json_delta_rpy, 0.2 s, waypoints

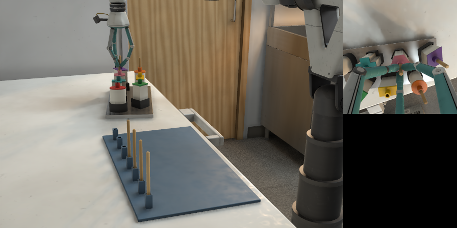R 484 -662 1008, 0 -2 -100, -81 -59 1, 5, tips 0 -8 200, 9 5 200, -8 5 200. Base. Camera 903 1022 1425, -33 -88 -34, -94 35 0

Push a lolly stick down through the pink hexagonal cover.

{"arm": {"position": {"x": -0.3, "y": -0.3, "z": -8.7}, "rotation": {"roll": 0.1, "pitch": -0.2, "yaw": 0.0}, "grip": 0.00, "thumb": {"thumb_x": 0.0, "thumb_y": 1.2, "thumb_z": -0.7}, "index": {"index_x": -3.5, "index_y": -1.2, "index_z": -1.0}, "middle": {"middle_x": 3.2, "middle_y": -1.8, "middle_z": -1.2}}, "base": {"forward": 0.0, "left": 0.1, "turn_left": 0.0}}
